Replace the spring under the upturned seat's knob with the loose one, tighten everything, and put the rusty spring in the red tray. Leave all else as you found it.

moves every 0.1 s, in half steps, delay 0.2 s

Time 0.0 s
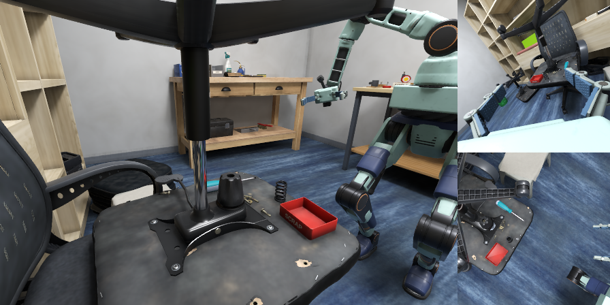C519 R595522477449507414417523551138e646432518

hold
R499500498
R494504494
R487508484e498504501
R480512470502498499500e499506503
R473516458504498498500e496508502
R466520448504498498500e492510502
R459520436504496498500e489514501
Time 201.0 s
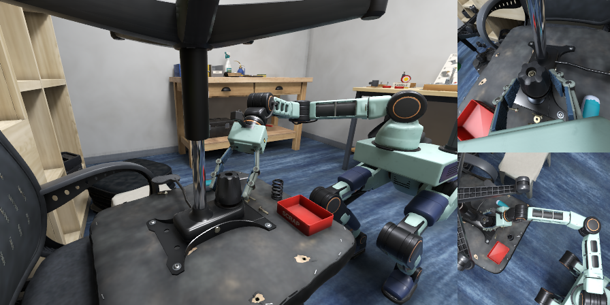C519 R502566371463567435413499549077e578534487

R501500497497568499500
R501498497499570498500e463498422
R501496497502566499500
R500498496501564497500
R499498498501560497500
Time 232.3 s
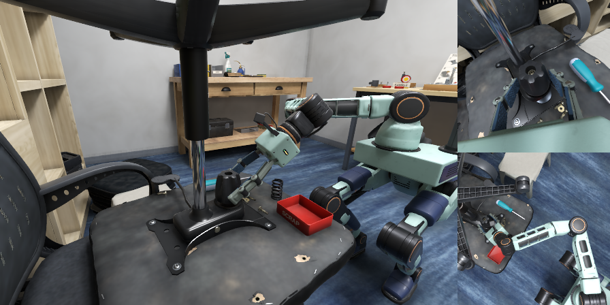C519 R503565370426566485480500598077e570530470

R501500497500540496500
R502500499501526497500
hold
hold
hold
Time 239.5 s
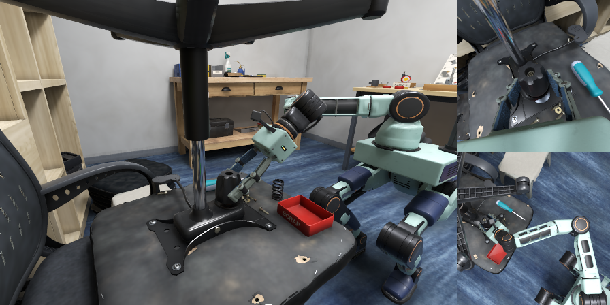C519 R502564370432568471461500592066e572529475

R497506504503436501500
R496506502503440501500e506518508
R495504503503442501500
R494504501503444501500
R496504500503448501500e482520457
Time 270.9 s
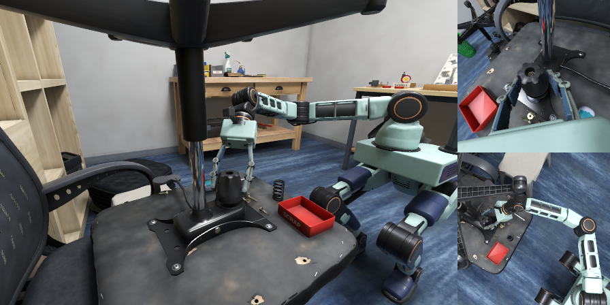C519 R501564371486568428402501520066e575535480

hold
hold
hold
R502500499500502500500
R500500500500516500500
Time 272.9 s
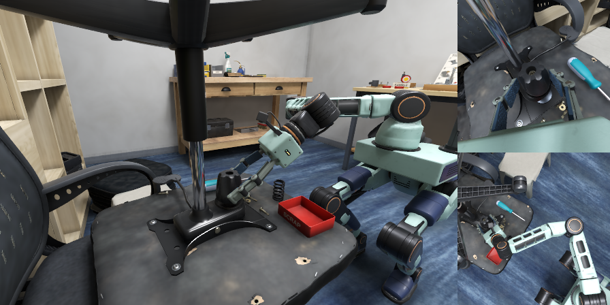C519 R503564369426566490487500599077e568528463

R501502497501522497500
hold
hold
hold
R499500503
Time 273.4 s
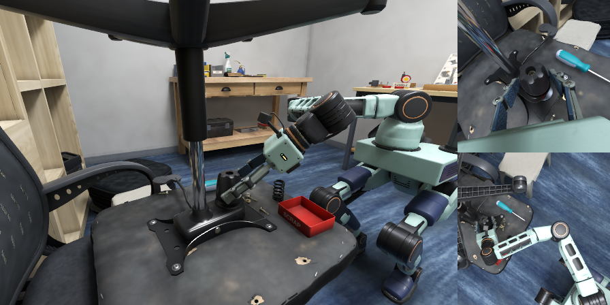C519 R503564369428568511515500599077e566527448

R497500504500500500460
R499500503500500500460
R500500500500500500460
R500500500500500500460
R500500500500500500490
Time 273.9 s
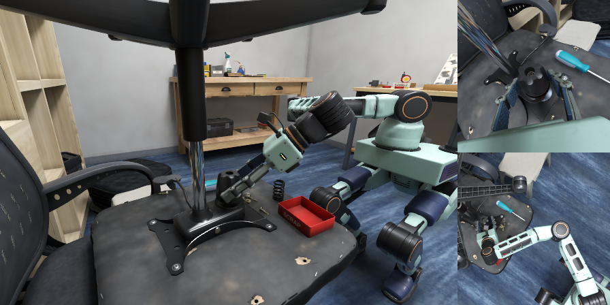C519 R503564369428568511515500599067e566527448

R500500500500500500490
R500500500500498500490
R500500500500486500500
R499500503500470500500
R499498503500460500500
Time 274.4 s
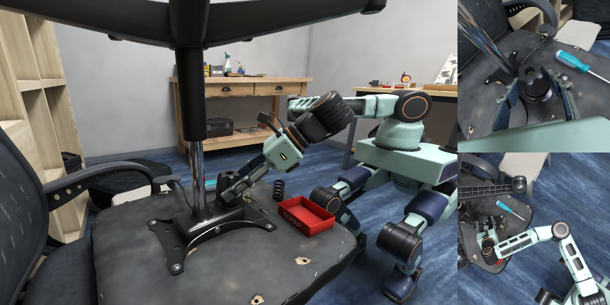C519 R503564369427568510513500599066e566527448

R499498503502452499500
R499498503502448499500e521510582
R499498503503444501500
R499498503503444501500
R499496503503440501500e529508568
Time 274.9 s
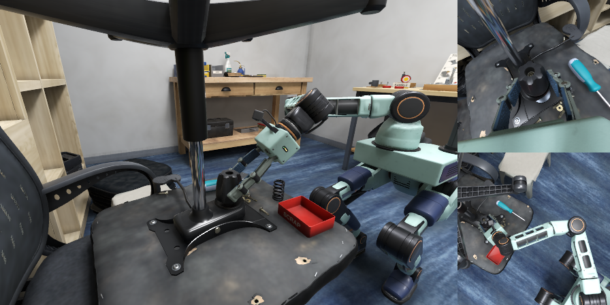C519 R503564370430568479471500596066e570528468

R498494501503440501500
R496492502503440501500e520506537
R496488502501444502500e509506518
R496492502501444502500e506514506
R496492502501448502500e496518488
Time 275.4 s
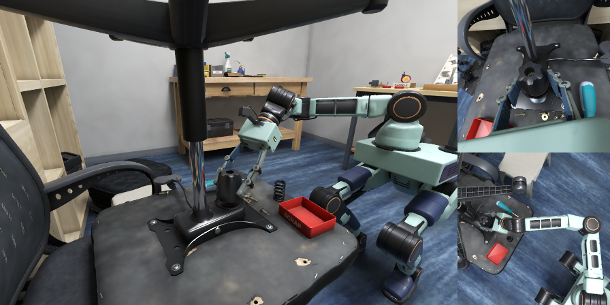C519 R502563370454569444423500564066e577530485

R496490500498452501500
R496490500499458503500
R497490499499464503500
R500488500499478503500
hold
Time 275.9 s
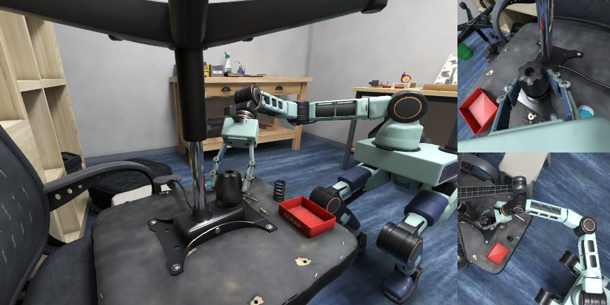C519 R501562370482568429403500524066e576535481

hold
hold
hold
R500480500
R502458499
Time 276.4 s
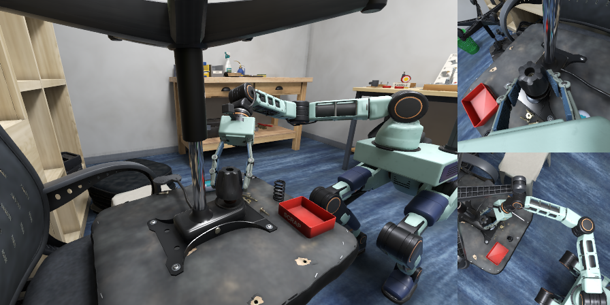C519 R502561371486568428402499518066e574535479

R506446494502502499500
R513450486502506499500
R531464465500512500500e499478503
R550482444498518501500e500484504
R560498434498522501500
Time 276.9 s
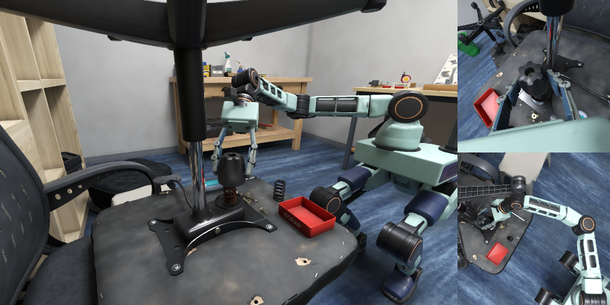C519 R504550368484569429402500521066e573528478

R564502432498522501500e497476495
R566504429497522499500e491472480
R563510431499522498500e488470468
R553520442499520498500e488482468
R543534453499516498500e488502468
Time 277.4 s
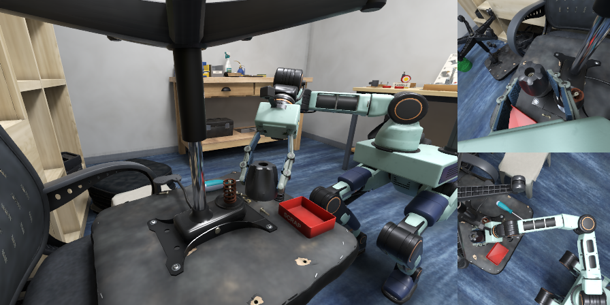C519 R520550349469568433409499541066e573521477

R525546471499510498500
R514556484500506500500
R506560494
R504562498e501536502
R500560500e503542505
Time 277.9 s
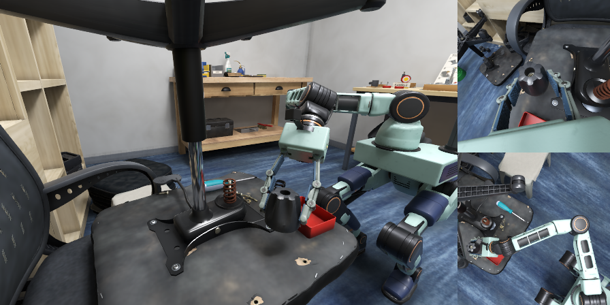C519 R528560340462568437414500551066e570522471

R498556501e503538501
R499546503
R501532502
R500518500
R500508500
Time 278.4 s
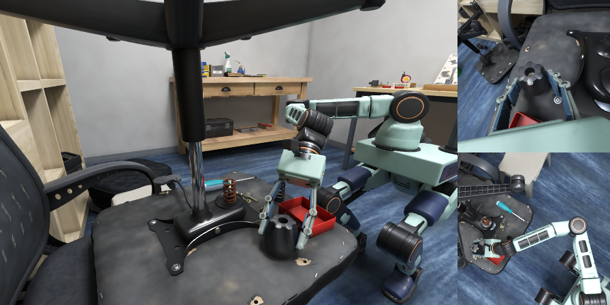C519 R529576340462568437414500551066e571531471

hold
hold
hold
hold
hold
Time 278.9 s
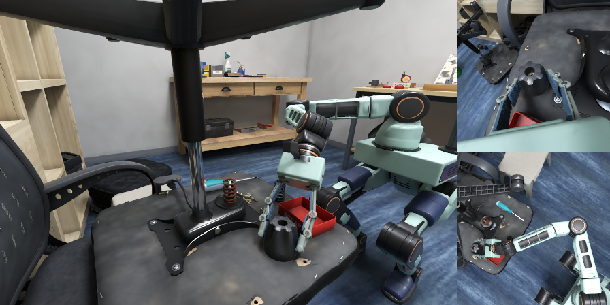C519 R529577340462568437414500551066e571532471

hold
hold
hold
hold
hold
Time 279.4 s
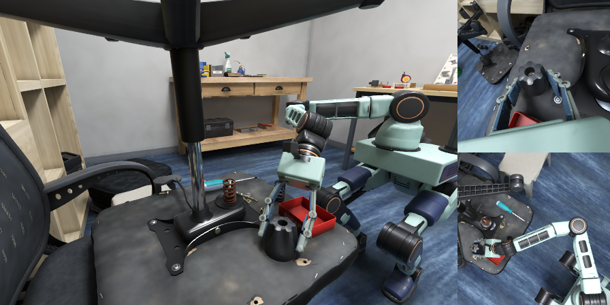C519 R529577340462568437414500551066e571532471

hold
hold
hold
hold
hold
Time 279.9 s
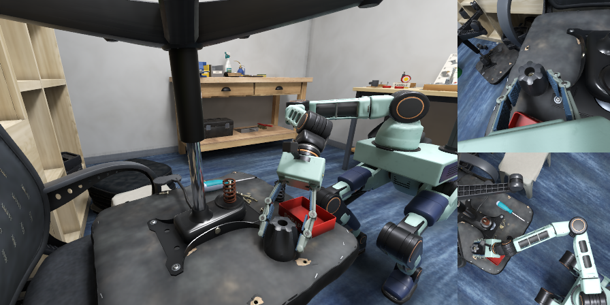C519 R529577340462568437414500551066e571532471

hold
hold
hold
hold
hold
